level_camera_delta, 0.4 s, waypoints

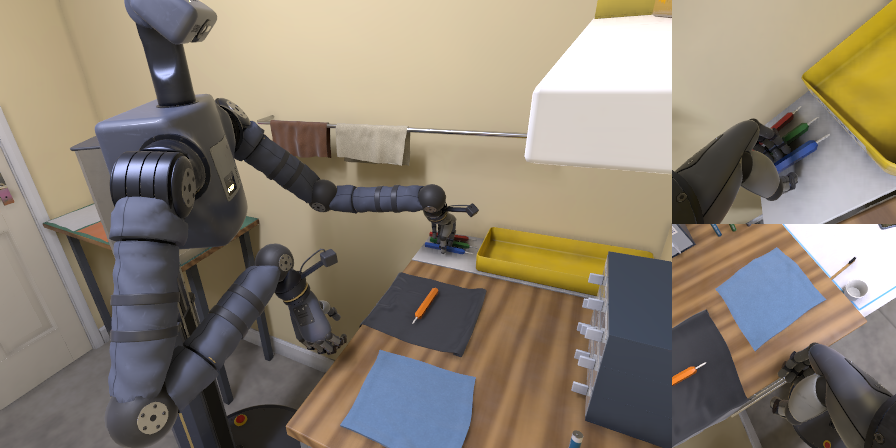R -42 579 677, 39 70 60, 15 60 -79, 30, tips 14 24 124, 21 69 125, 4 70 125, -13 70 122, -28 71 109. L 282 612 1048, 0 100 0, -51 0 -86, 29, tips 15 -25 124, 21 -69 126, 4 -68 125, -13 -69 121, -27 -71 109. Base. Camera 768, -4 44 90, 100 8 0

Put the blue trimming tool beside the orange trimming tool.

R500500500500500498501t500501500i500499500m500500500r500499500l500500500 L493506488500500500499t500499500i500501500m500501500r500501500l500501500 B500500500
